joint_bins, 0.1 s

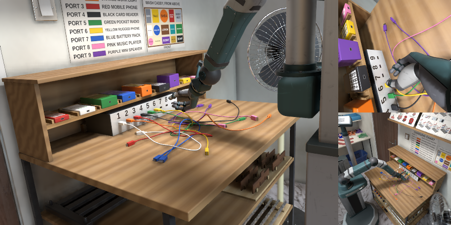R joints -74 64 81 -16 138, 254 736 856, -15 98 -15, 55 -5 -84, 20, tips 16 29 125, 23 65 125, 7 64 125. Torso joints 645. Base. Camera -684 9 1117, 75 61 -25, 61 -79 -8

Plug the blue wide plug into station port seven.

128 125 132 126 122 55 128 127 128 127 129 128 128 129 128 128 128 128 128
